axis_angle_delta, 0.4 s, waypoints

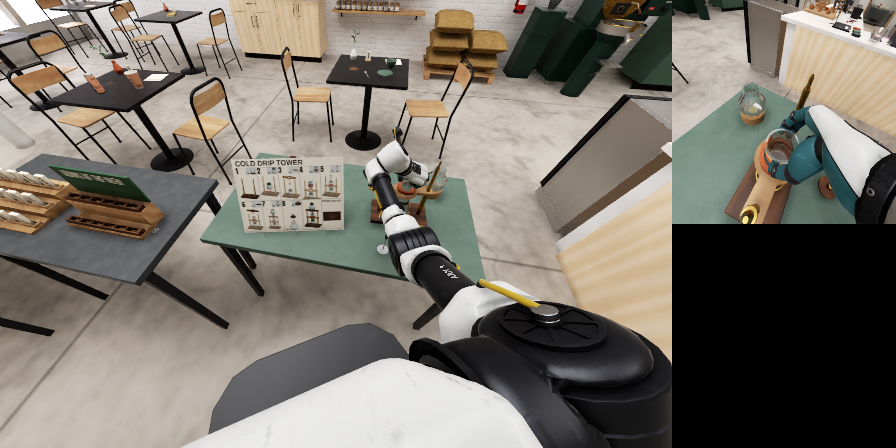R 582 -513 210, 40 -17 -90, -39 -92 0, 48, tips 15 15 124, 24 77 125, 7 78 125, -10 43 56, -22 42 51. Base. Camera 65 -30 781, 57 -21 -79, -34 -94 0

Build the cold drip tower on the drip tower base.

position: 0.0 0.0 0.0; rotation: 0.88 -0.36 -0.30 0.1; gripper: 6.5; thumb: 0.0 -1.1 0.0; index: 0.0 1.2 0.0; middle: 0.0 1.2 0.0; ring: 0.0 -0.1 0.2; little: 0.0 -0.1 0.1
base: 0.0 0.0 0.0
